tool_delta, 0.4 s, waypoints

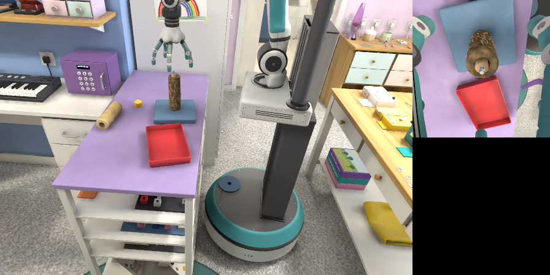R -126 436 1161, 1 100 0, 51 -1 -86, 155, tips 0 -85 147, 81 -26 147, 50 69 147, -50 69 147, -81 -26 146. Base. Camera 1505, 3 59 81, 100 -4 0

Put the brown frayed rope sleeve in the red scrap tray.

R519471505493491521487t500508500i493503500m495494500r505494500l508503500 B500500500
